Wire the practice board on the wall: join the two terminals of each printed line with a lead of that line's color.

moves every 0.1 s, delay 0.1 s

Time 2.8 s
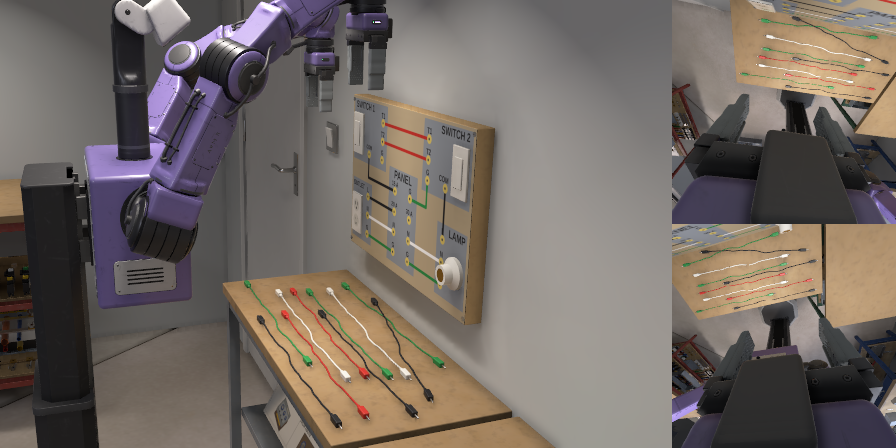C516 R515536614500600500532500405094e460526570 L492560711500600500532500405094e414535715

hold
Le499497496
Le497491489
Le495487482
Le495485478
Le496486477
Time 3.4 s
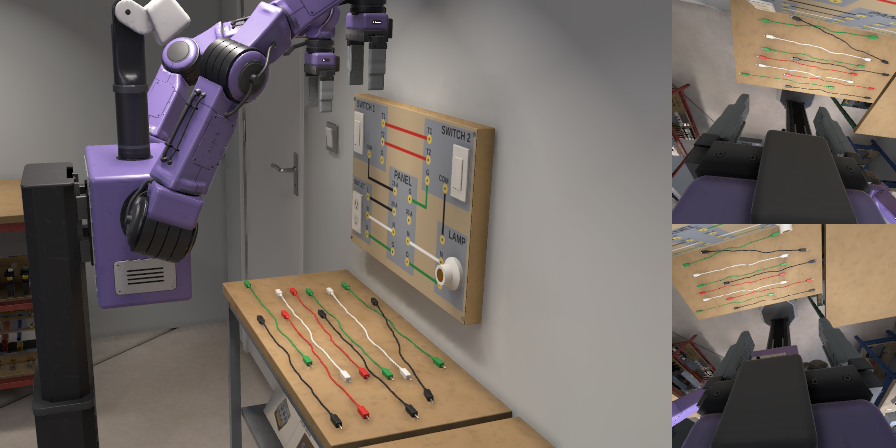C516 R515537614500600500532500405094e460526570 L492560711500600500532500405094e413533712

R501502500501500501460 L501502499499500499460e497490483
R503508503503499502460 L503508500496500498460e497497497
R507518507506498504460 L507518500492500496460e495505513
R512531512510496507461 L512530500487501493460
R516542517514495509500 L517541499483501490468
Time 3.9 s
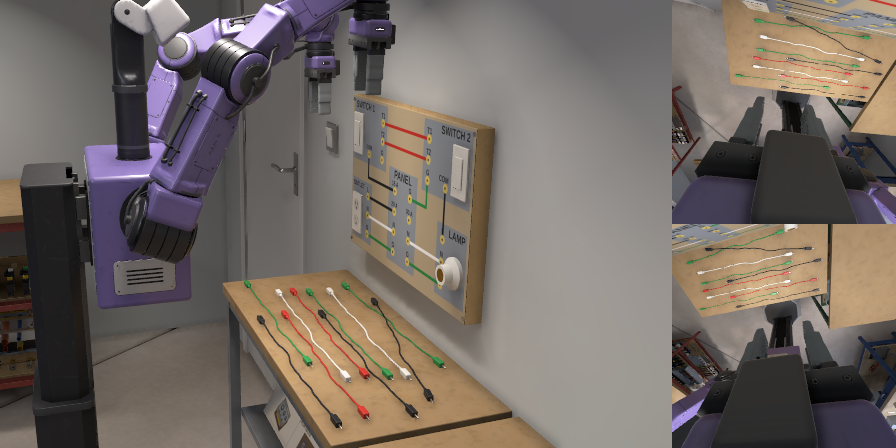C516 R517540615497600505533505406037e461527568 L494563711503600494532494406051e411530707

R519549520518495508500 L520548499480501487500
R520554521520495506500 L520551499478500486500
R520556520522495504500 L519552498478499484500
R518558520523495502500 L517551498479498483500e484537542
R517558520524496500500 L516551499480497483500
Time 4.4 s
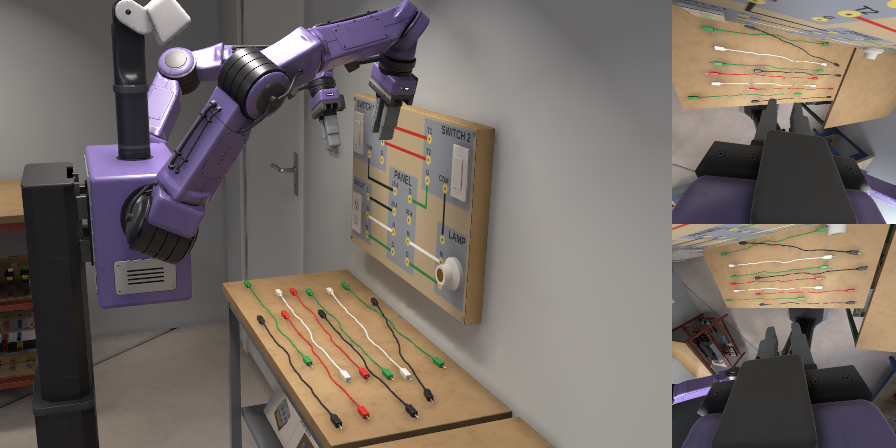C516 R525563624485594531539534414022e469530557 L502585710522591464527459413022e407539723

R516560520525498498500 L514550499480496482500
R514560520526499496500 L513550500481495482500
R512561519526501495500 L510549501482493481500
R510560518525502494500 L508548502483491481500
R509560516524505493500 L505547503484489481500
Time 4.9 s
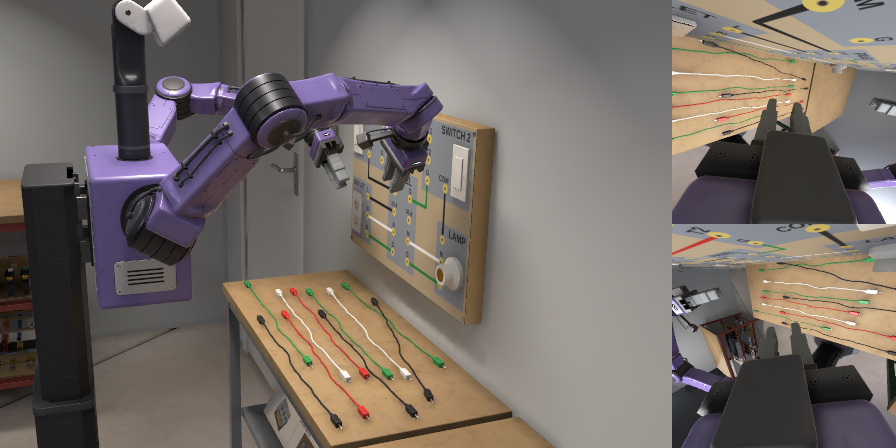C516 R532590633488576563543561434022e476539542 L508607710547568443517430431022e400558739

R507560515523507491500 L502545505486486482500
R505559512522510490500 L499544509488484483500
R503557509520512490500 L496540511490481484500
R502554506517515490500 L493537514493479487500
R502550504513517490500 L490534517495477490500
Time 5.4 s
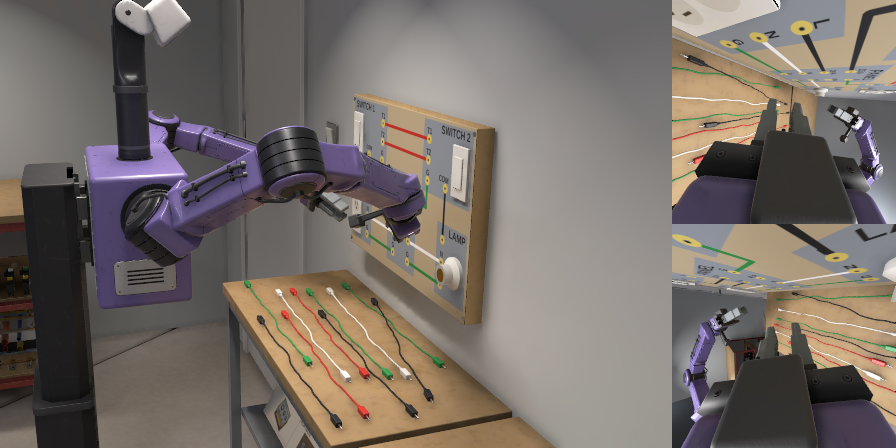C516 R535616639506552585546574451022e485556529 L508627713574540446510414449022e389579748

R502544501509519491500 L488529518497478493500
R502534499505517493500 L488522517499481496500
R502525497502514495500 L489516514500485498500
R502519497501512496500 L491511512501487499500
R502518497501512497500 L492510510501488500500
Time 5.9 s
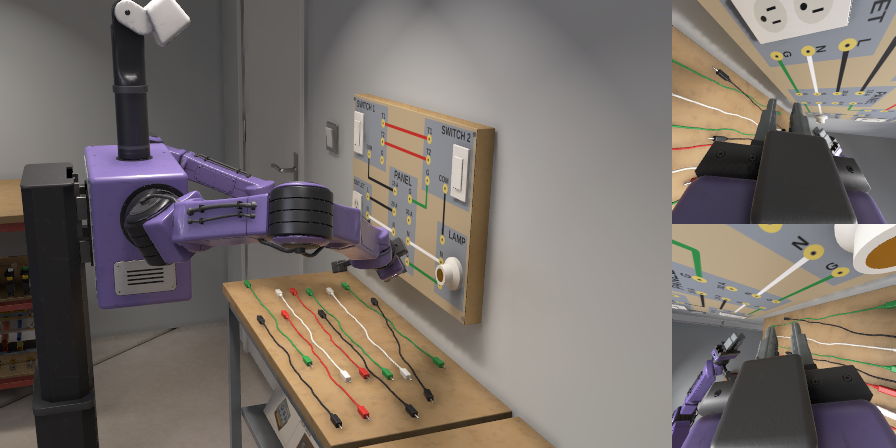C516 R536632639533541585543574448022e489575522 L504637720590532469516412456022e376592747

R502516498501511497500 L493508509501489500500
R502513498500510498500 L493508508501490502500
R503511497500510498500 L492508508501491503500e490509496
R502510497500510498500e504504505 L492507507501492504500e489513495
R502513497500510498500 L493508508501491503500
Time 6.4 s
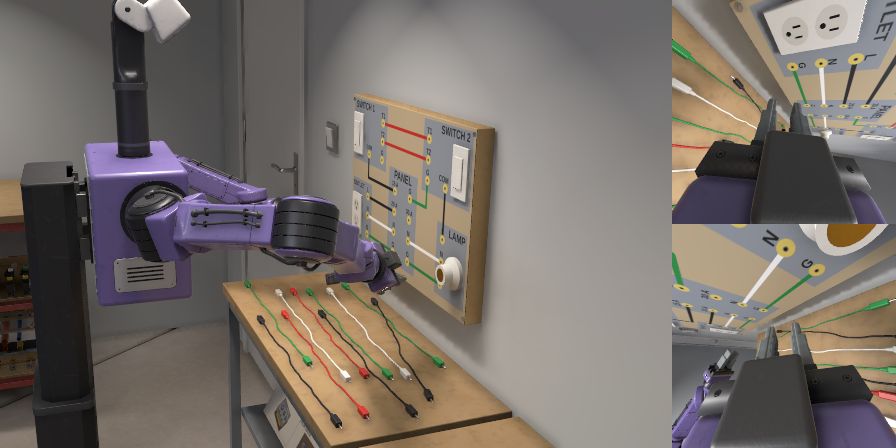C516 R537638638548539579537573442022e491580522 L500641724593533485524413458022e372594746

R503513496499513498500 L492508509502489505500
R505520493498520498500 L490514514503484507500
R505523490497525498500 L490517517504480511500
R505525488496529499500 L491518518505478514500
R504524486494531502500 L492519518505477517500
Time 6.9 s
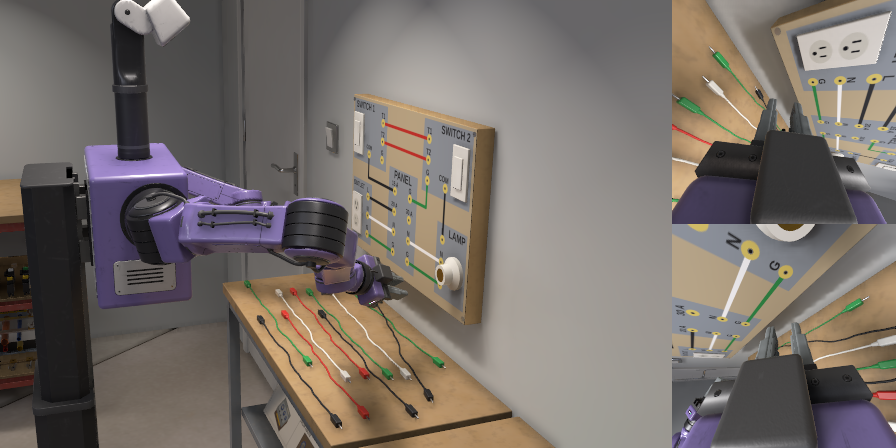C516 R538646635568539562522570432022e494582528 L497647730590544507543418462022e368600745

R504524485492533504500 L493520517504477520500
R503522484490534507500e513499550 L493521515504477522500
R501522483489535510500 L494521512503477523500e569445496
R499521483488535513500 L494522508503477524500e571455489
R496522483488534515500 L495523505502478525500
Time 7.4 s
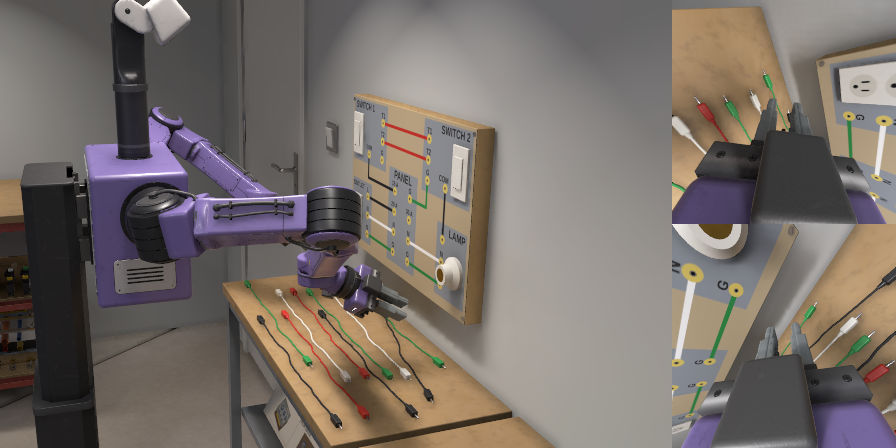C516 R540656629584551517479561423022e500582547 L493656737565566538576439478022e390578747

R493522484488532518500 L494524502501478525500
R491524484488531521500 L494525499501479524500
R489525485489530523500 L493526496501479524500
R488526485490529524500 L493527494500479524500
R487526486491527525500 L492527492499479523500
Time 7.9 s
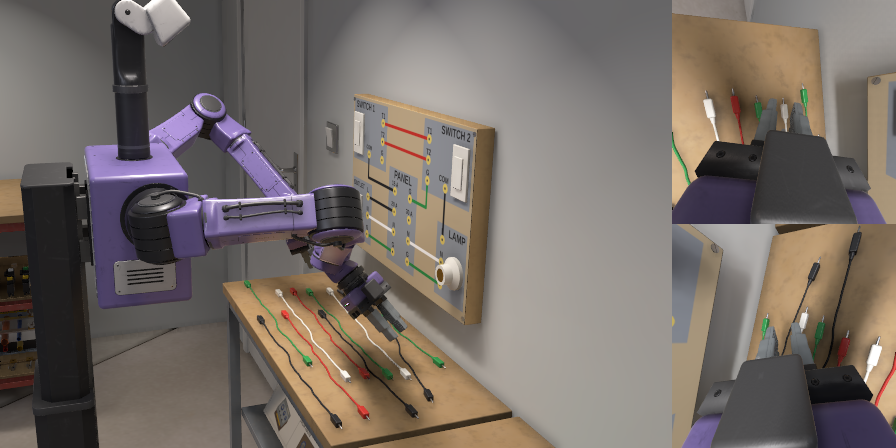C516 R536667621562572469430533437022e502585564 L491667737521581554596472506022e419568738

R486525486493526525500 L492525490499480521500
R488521489495521521500 L492520491499484517500
R491515492496516515500 L494515492500488513500
R494509495498509509500 L496508496500493508500
L498504498
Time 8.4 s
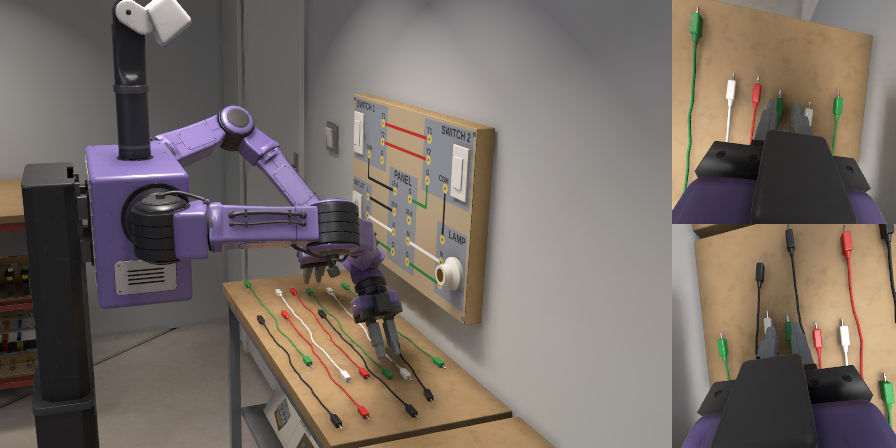C516 R532676616523582447407502463022e501593572 L488676734483582555595498531022e438574727

hold
hold
hold
R500506499 L498507501500499499500
R500513498 L497513501500498499500
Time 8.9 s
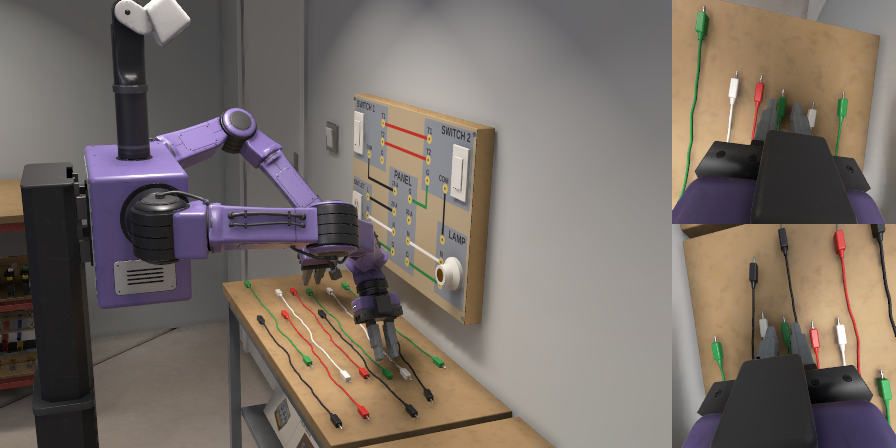C516 R531677616520582446406500465022e501594573 L487677734481582554595500533022e440575726

R499517498 L497518501500497500500
R500516499 L498517501
R500512500500500500500 L500513501
R500508499 L500508500
L500503500
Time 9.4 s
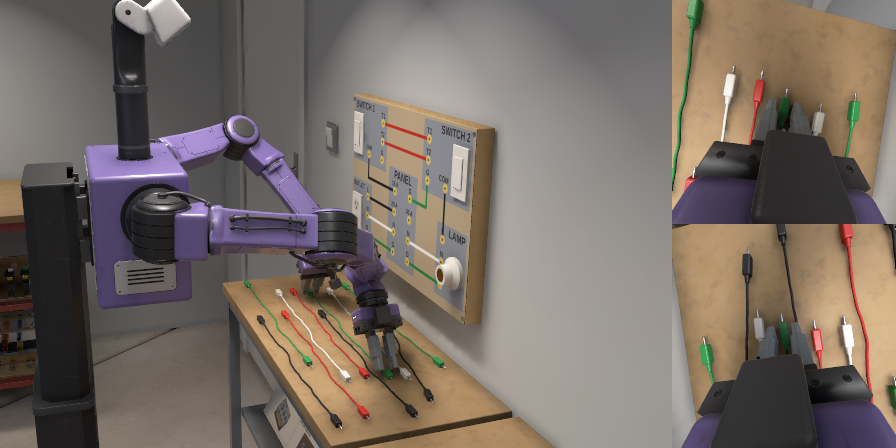C516 R531683616520582446406500465022e500598574 L487684734480582554594500535022e441580726

hold
hold
R500500500500500500478 L500500500500500500478
hold
hold
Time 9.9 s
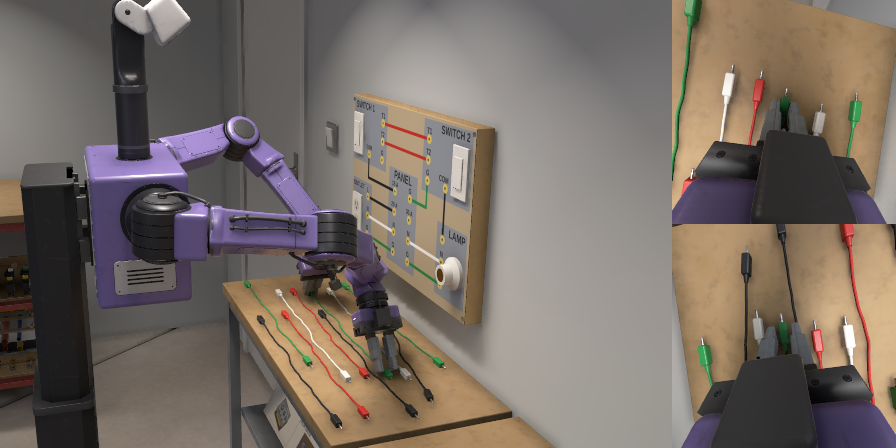C516 R531684615520582446406500465012e500599574 L487684734480582554594500535012e441580726

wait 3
R500494500 L500493500
R500486500 L500486499
R501474500500498500500 L501474498500501500500
R501467500500496500500 L503466494500504500500
R504464500499489500500 L510462486500511500500
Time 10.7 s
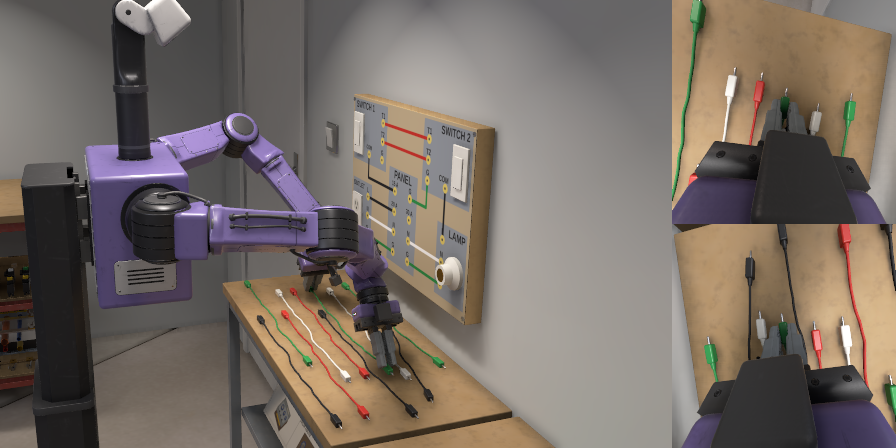C516 R531680615520582446406500465012e501596573 L487680734480582554594500535012e440577726

R507467500499483500500e502478486 L516464477500518500500
R510471502500476500500e502480485 L523469468500524500500
R511475504500472500500 L527473462500528500500
R511477506500469500500 L530476457500530500500
R510478508500469500500 L531478455500532500500
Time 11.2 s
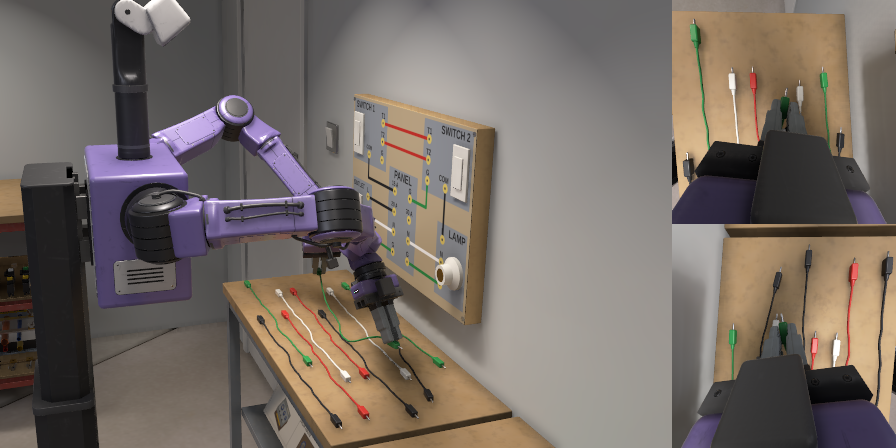C516 R534666616534582454420500441012e501585567 L494665723496582557600500508012e439567723

R510478509500469501500 L531479454500532500500
R509478510500469500500 L531479454500532499500
R509479511500469500500 L531480452500531499500
R508479511500469500500 L531480452500531499500e505493488
R508479511500469500500 L531480451500531500500e505495489
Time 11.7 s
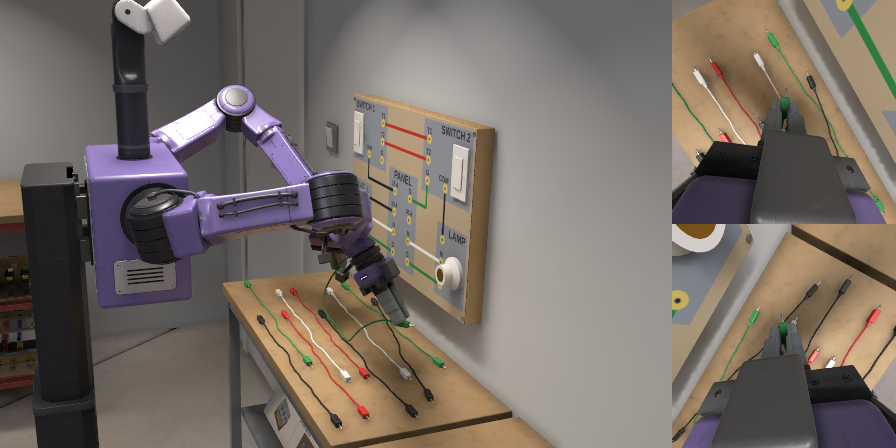C516 R539656620552582475456500410012e501577558 L508656703523582553592499461012e442560715

R507479511500469500500 L531479451500531500500
R507479512500469500500 L531479451500531500500
R506479512500469501500e495498472 L530479451500531499500
R507480512500470501500 L530480453500531499500
R509481512501472500500 L530482457500529499500
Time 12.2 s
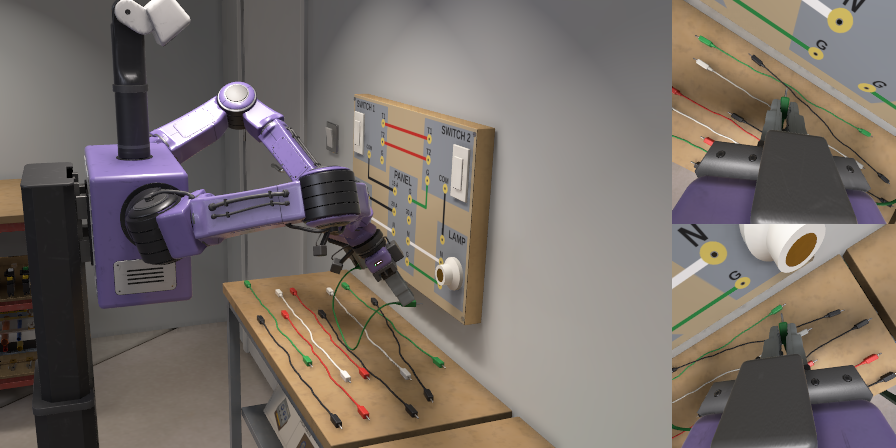C516 R542647625557582501503499400012e499574546 L521647681544582537563500423012e444558710

R514485512501478500500 L530486468500522500500
R517489511500485500500 L529490481500515500500
R517495509500492500500 L524495494500508500500
R515498507 L517498501
R509500505 L509499503
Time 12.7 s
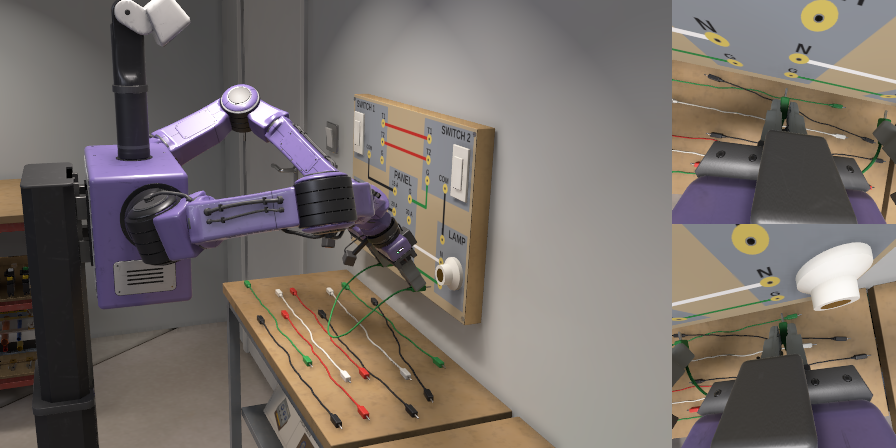C516 R548641630553582519534499406012e498574541 L534641668554582521536500407012e447559706

hold
hold
hold
hold
hold
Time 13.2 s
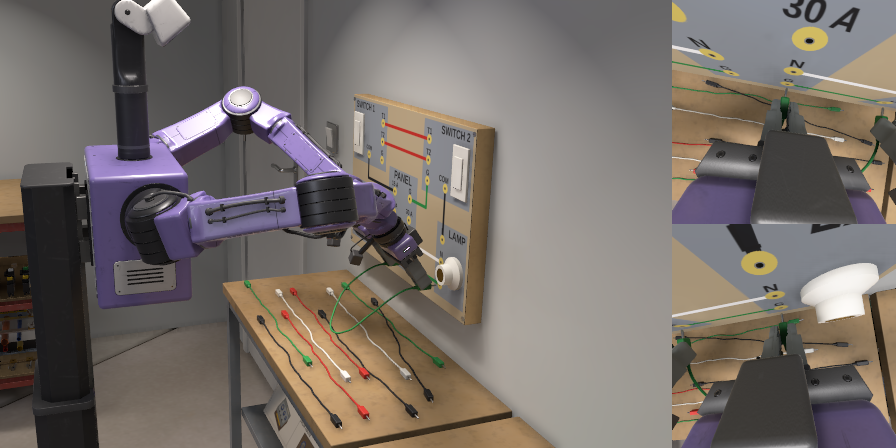C516 R550641631554582519534500406012e498575542 L536641668554581521535500406012e448560706

hold
hold
hold
L500500500
hold
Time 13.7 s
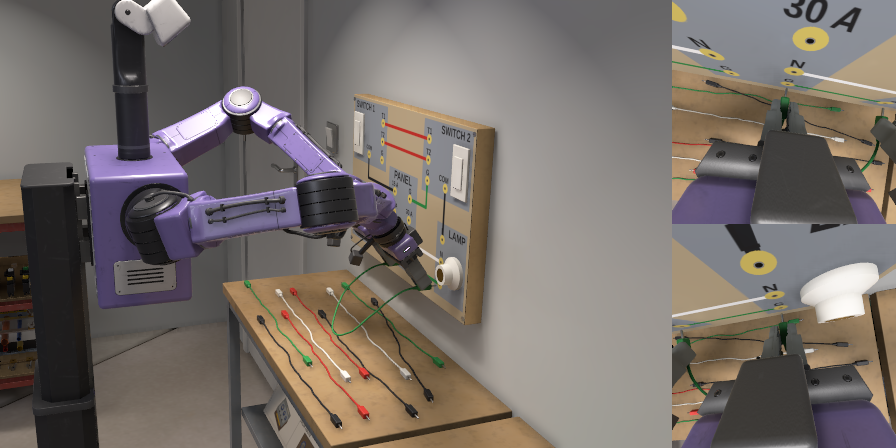C516 R550641631554582519534500406012e498575542 L536641669554581521535500407012e448560706

hold
hold
hold
hold
hold
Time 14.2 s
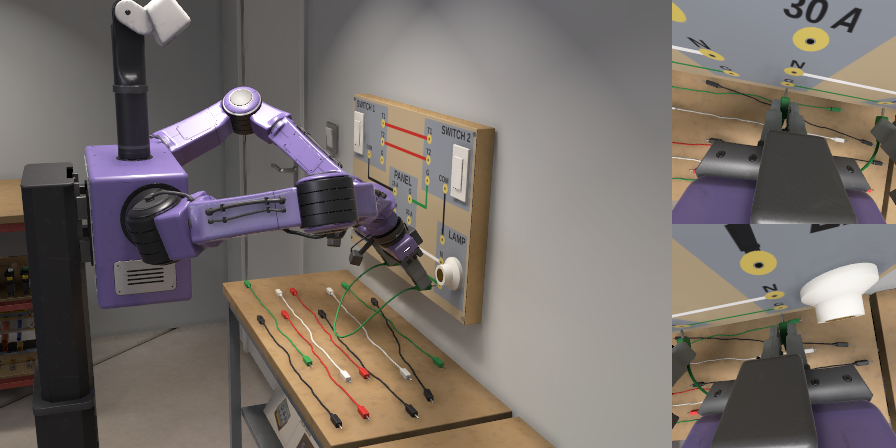C516 R550641631554582519534500406012e498575542 L536641669554581521535500407012e448560706

R501498500500499500500 L501500501499501500500
R503497501 L503500502
R506497502 L505500503
R508499503 L507500503
R509501503 L509501503
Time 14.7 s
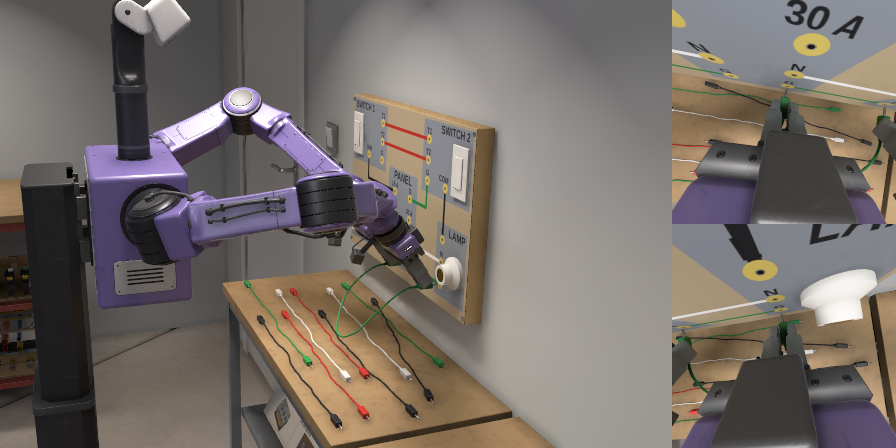C516 R551640631553582520535500406012e498575543 L537641669554582520535499406012e448561707

R511502503 L511501505501500499500
R514502504501500498500 L514502507
R517503505 L516503508501500498500
R518503505 L517504509
R520504505 L518505510
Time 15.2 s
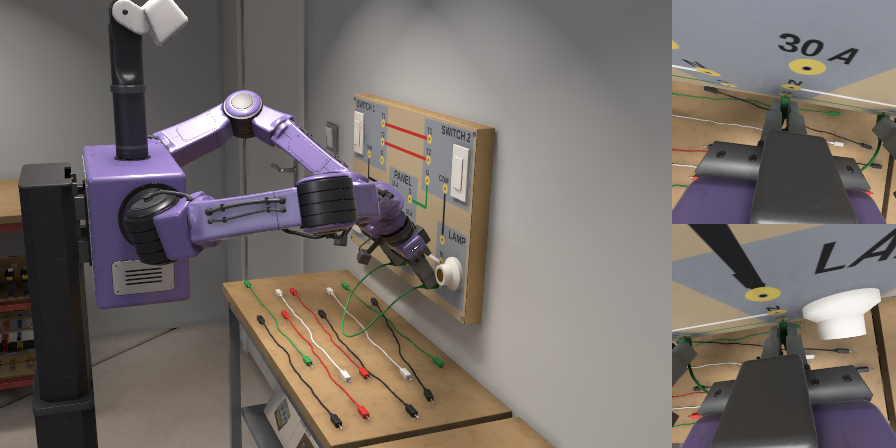C516 R554640633553582520535500406012e499576545 L540641670554582520534500406012e449563706

R517504504500500498500 L517505510501499498500
hold
hold
hold
R511503502 L511504506501500498500
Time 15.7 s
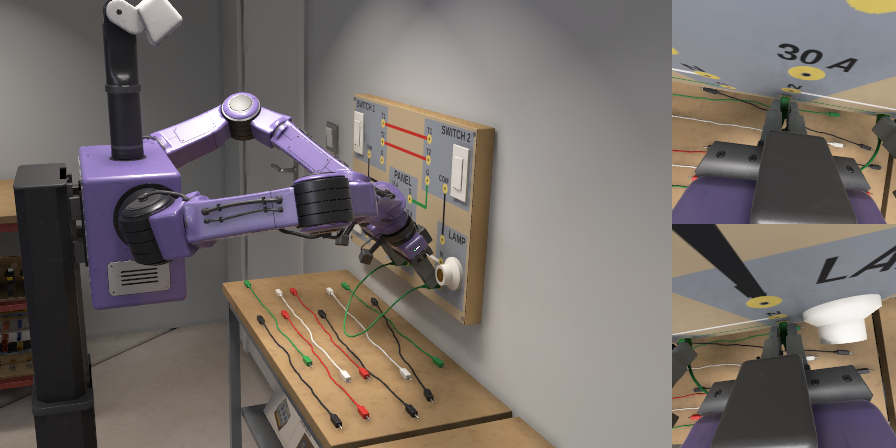C516 R555640633553582520535500406012e499576547 L541641670554582520535500406012e450564705

R506502501500500499500 L506502504500500499500
R502501500500500500500 L502501502
R499500499500500500512 L500501500500500500512
Re500502497 L499501500
hold
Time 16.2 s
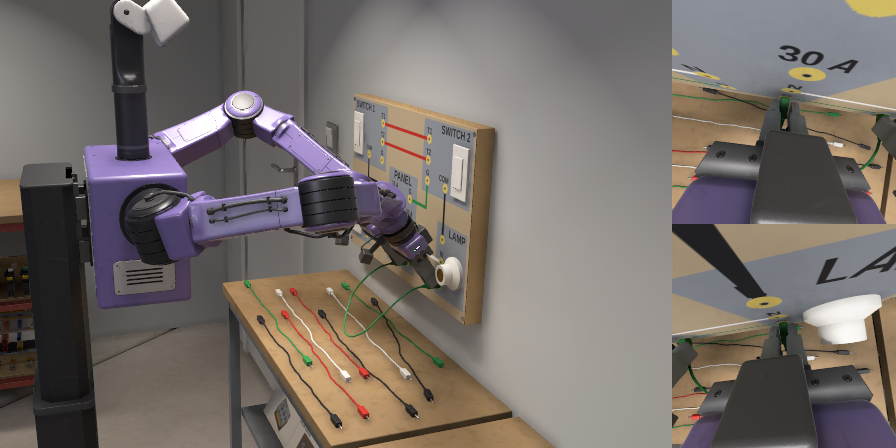C516 R555640633553582520535500406023e499575545 L541641671554582519535499406024e449563706

R498499499
R497498499 L498498499
R494496498 L495496498
R491493497 L490493498
R483489492500502500500 L481489500500497500500
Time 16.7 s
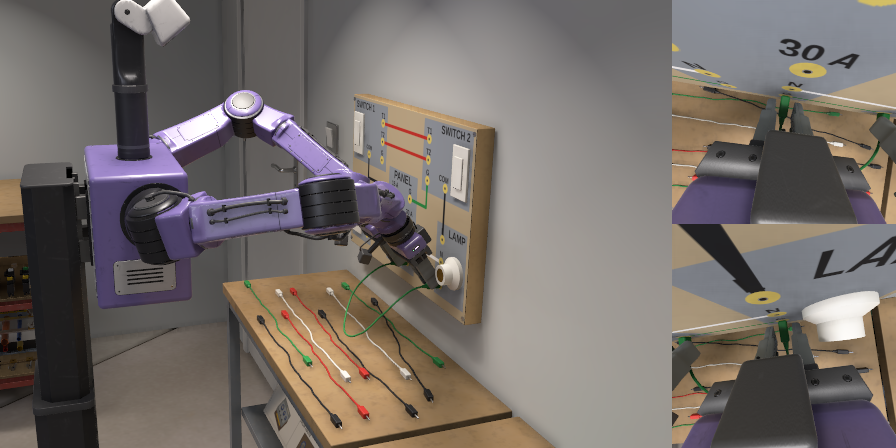C516 R554640632553582520535500406024e499576544 L540641670554582519535499406024e449562706

R476485485501505500510 L472488506500494500497
R471488478501511500500 L463493519500487500500
R470494473502517500500 L458502532500481500500
R471502471503522499500 L456511541500475500500
R472509470503525499500e496498489 L456519545500472501500
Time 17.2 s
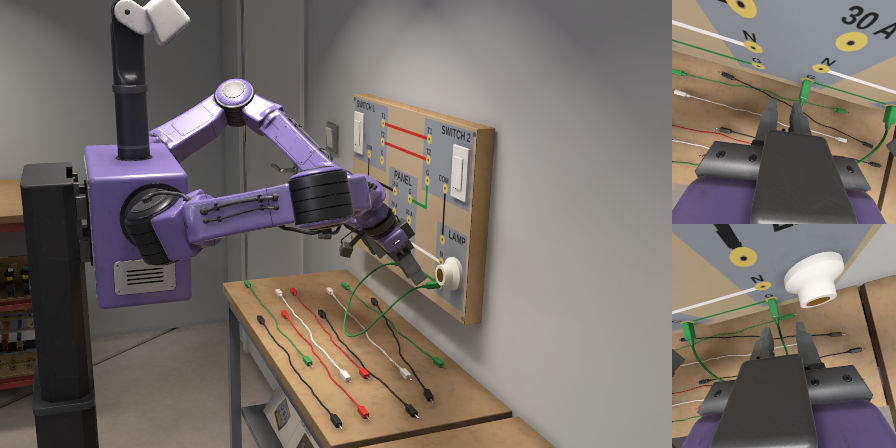C516 R544635625556582516525502403034e496571538 L528638675551582526546499411021e443556710

R473515471503526499500 L456523545500470501500
R473519473503526499500 L456526544500470501500e492504514
R473522476503526499500 L456527542500470501500
R473525479503525500500 L456529540500470501500
R474528483503525500500 L457529539500470501500
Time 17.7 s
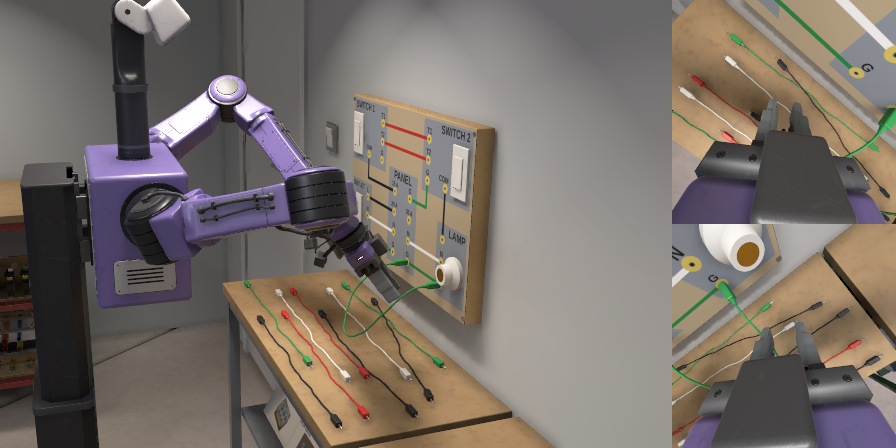C516 R532642613560580498487507401034e495571535 L508647695535582545579499439021e437555717

R474530486503524499500 L457529538500470501500
R474531490503523499500 L457529538500470501500
R474533493503523499500 L456529538500470501500
R474534497503523499500 L456528538501471501500
R476534502503522499500e509525531 L456527537501471500500
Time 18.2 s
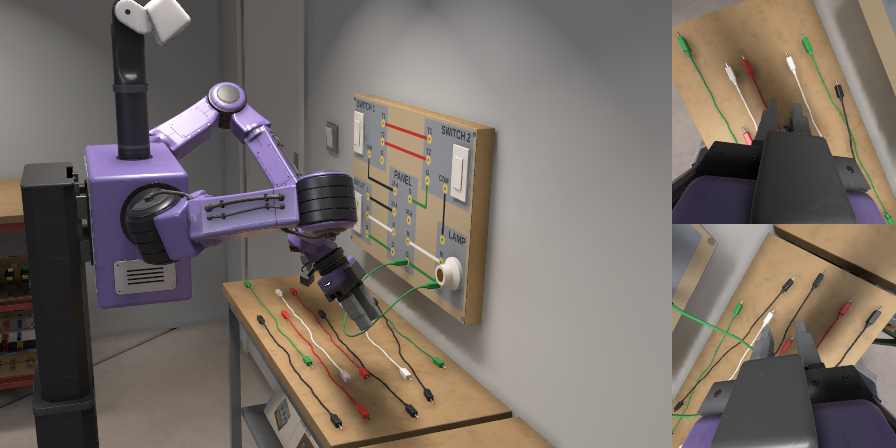C516 R520655607556580480452512413034e498575543 L490660712511583555598500481021e435560723

R477535507502521500500e508528533 L457527536500471501500
R480535511502520500500e507530531 L459527535500472500500
R484532512502517500500 L465525530500476501500
R489528511502513499500 L473523523500482500500
R493521508 L483518513500489500500
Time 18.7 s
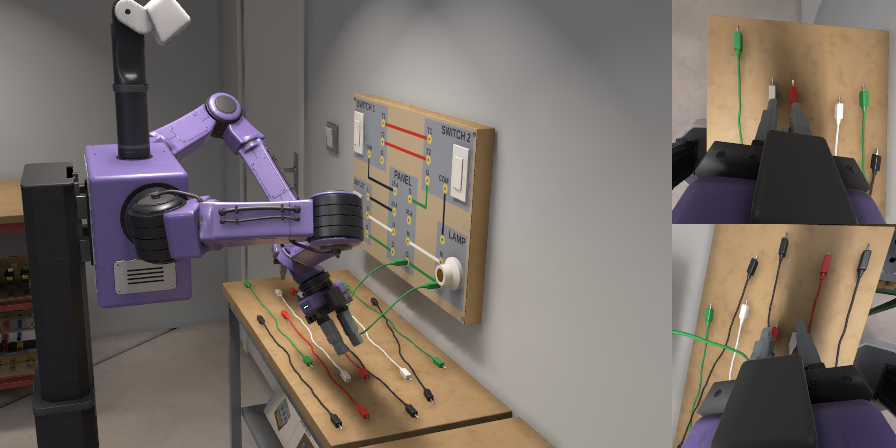C516 R511670611549580466427515433034e502587557 L471672728487582555597500524021e430567732

R497514504501503500500 L492511505
R499507501 L498505501
hold
hold
L500500500
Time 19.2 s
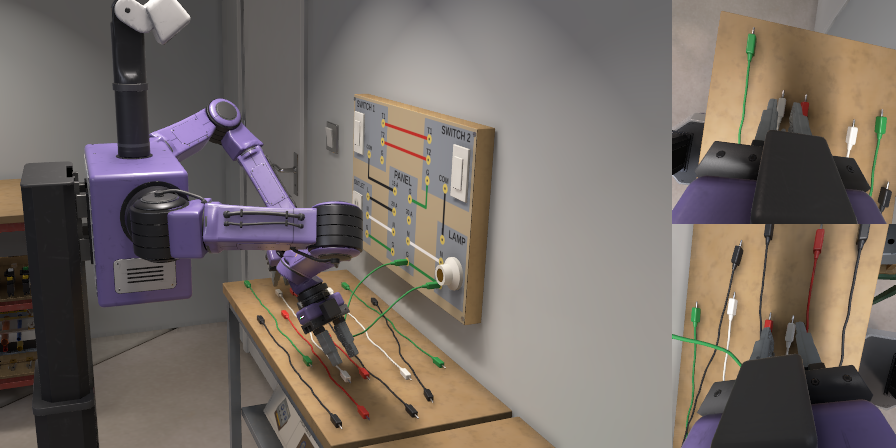C516 R509676613546581464423516438034e502592561 L467677731481582554594500533021e429571734

hold
hold
R500506500500501500500 L499506500
R500513500500502499500 L498513500501500501500e504511500
R500517500 L498517500
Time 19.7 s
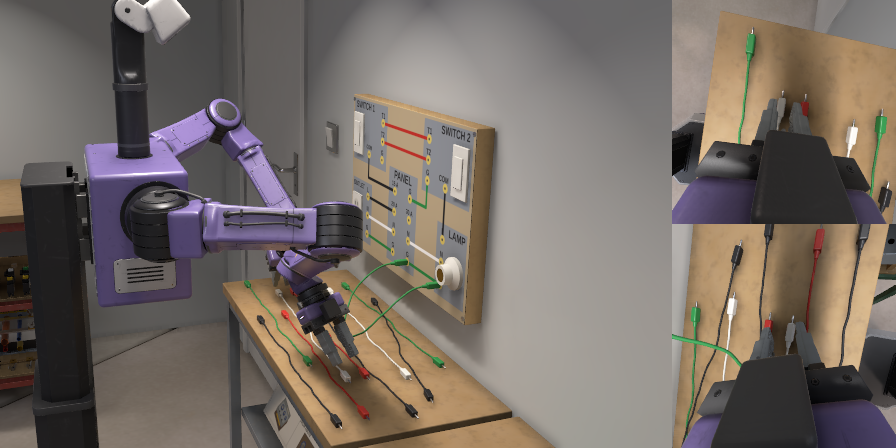C516 R509677613546581464423516438034e502592561 L467678731481582554594500533021e429571734

R500516500500502500500 L499516500
R500511500 L499512499
R500507500 L499507499
R500503500
hold
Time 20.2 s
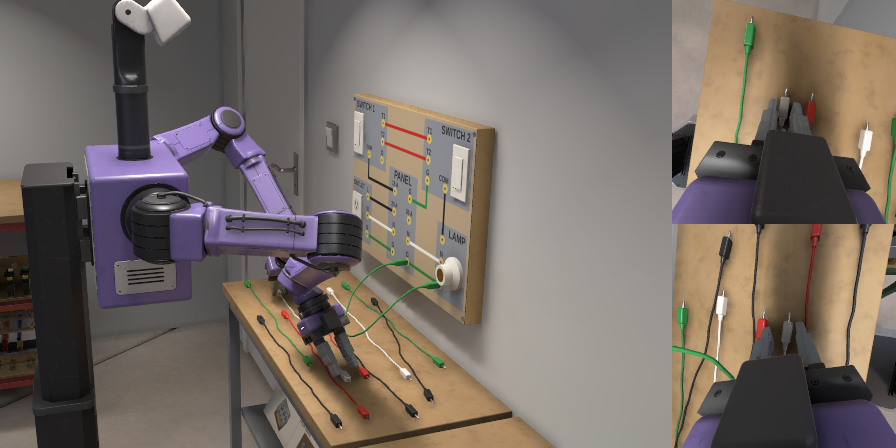C516 R509683613546581462422516440034e502596563 L466684731481582554594501533021e432576733

hold
R500500500501500500466 L500500500500500500479
L500500500
hold
hold
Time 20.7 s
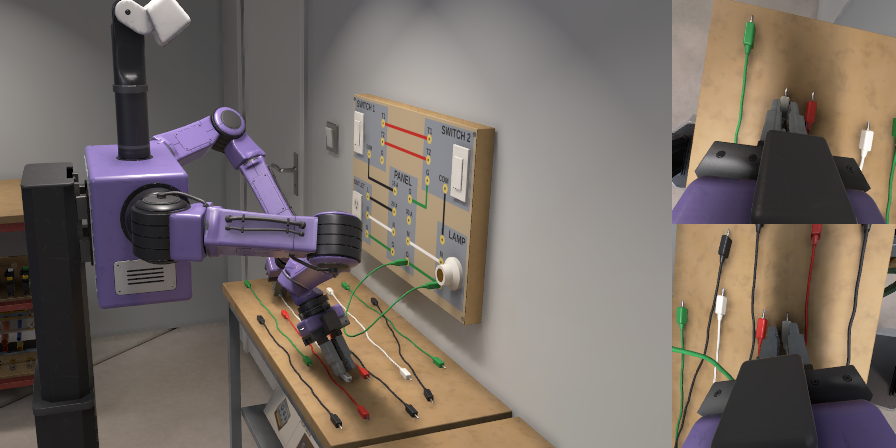C516 R509683613546581463422517440012e502597562 L466684731481582554594500533012e432576733

hold
hold
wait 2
R500495499 L500494501
R500488499 L500486500
R500476500499498500500 L502474498500501500500
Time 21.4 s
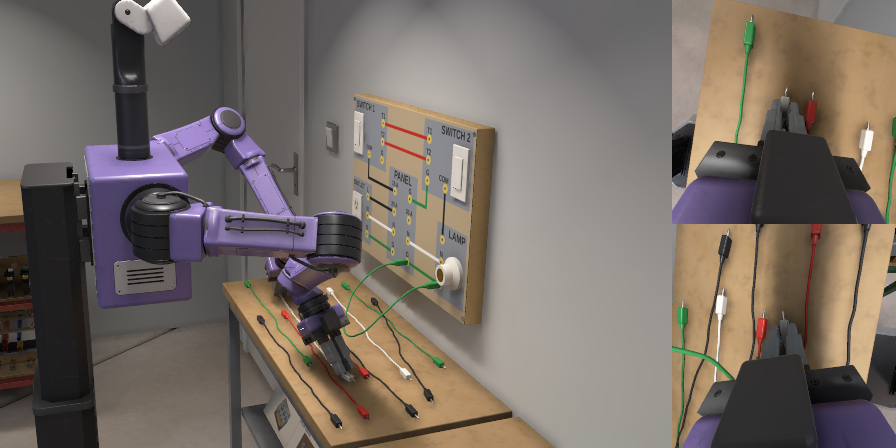C516 R509683613546581463422517440012e502596562 L466684731481582554594500533012e431576733

R500467500499496500500 L503465493500504500500
R501461500498491500500 L509459483500510500500
R503460500498486500500 L516459472500517500500
R505462501497480501500 L523461462501524500500
R508464502497477502500 L527464456501528500500
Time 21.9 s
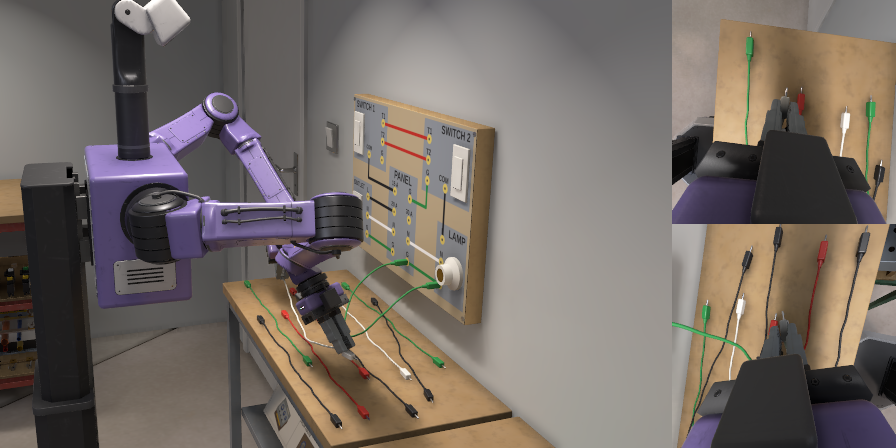C516 R510669613549581467428516433012e502586559 L469669727487582556597500523012e428565732

R511465505496475502500 L530466454501531500500
R515466508496475501500e495479477 L533467453500531500500
R518467511496475501500 L537468454500531500500
R521468513497475501500 L540468454500531500500
R524468514497474502500 L544469454500531500500
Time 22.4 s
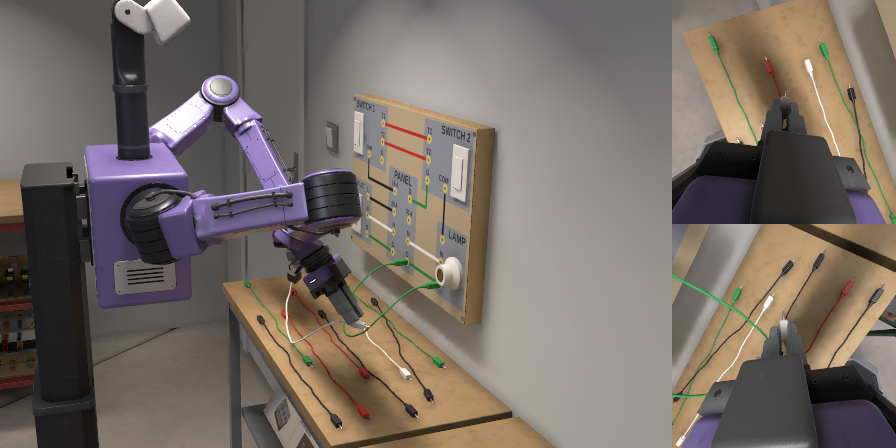C516 R515653615557580482457510410012e500575550 L483654706513581557597500478012e432555722

R527469515497474502500 L547470455500531500500
R529471515497475501500 L550471456499531499500
R531472516497475501500 L552472457499531499500
R532473516497475501500 L554472458499531499500
R534473516496474501500 L555474459500531499500
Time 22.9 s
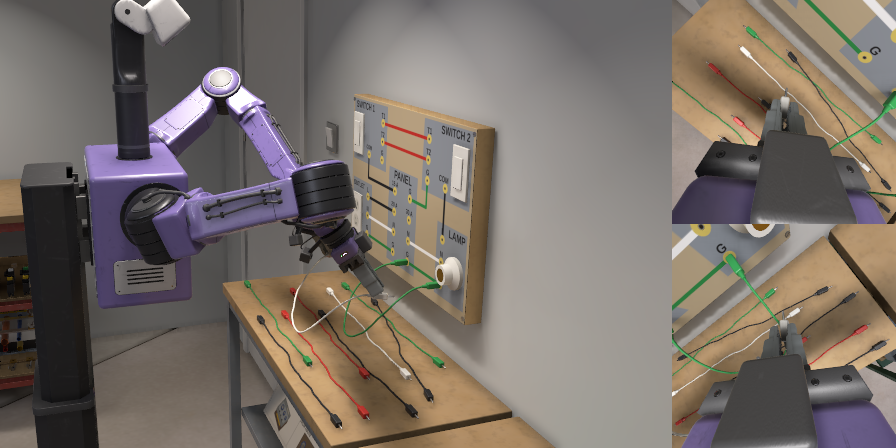C516 R527640622558582501494505400012e496570541 L503641686537582544576500435012e435550714

R535475516497475501500 L556475462500530499500e513508491
R536477516497477501500 L556477466500528499500e515512492
R535482515498483501500 L551482476500522500500
R532487514498488501500 L544487487500515499500
R525493511499493500500 L532493497499508499500
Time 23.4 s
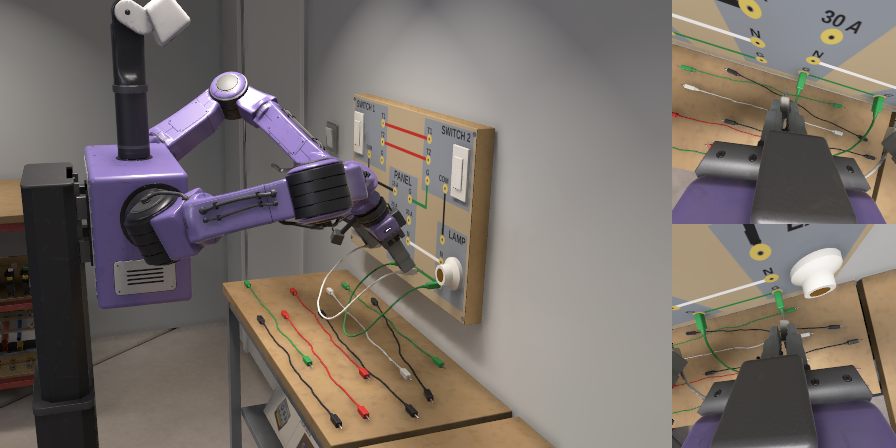C516 R542629628553583516530500405012e495569539 L527630669552581525542501409012e441553709

R517497508500497500500 L521497503
R509499504 L510500504
hold
hold
hold
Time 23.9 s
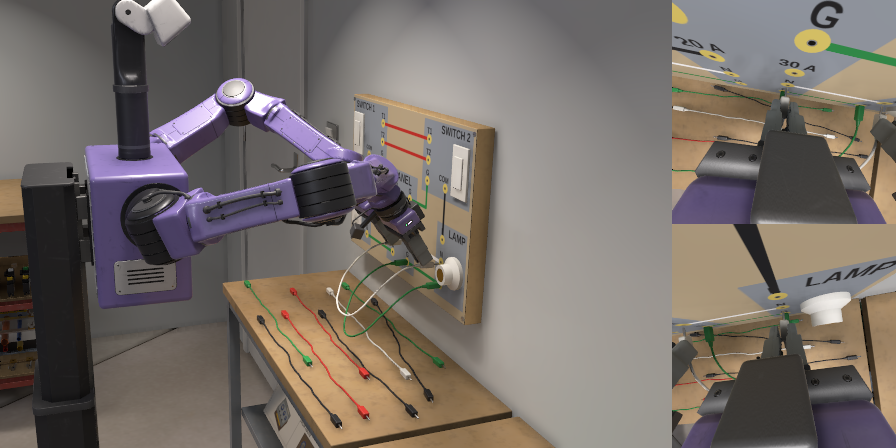C516 R550628632551584519535500406012e496570542 L536628669555581520535499406012e444556708

hold
L500500501
R501500500 L501500501
R503500500 L502500500501500501500
R505499501 L504500501
R507499502e502505503 L506500502
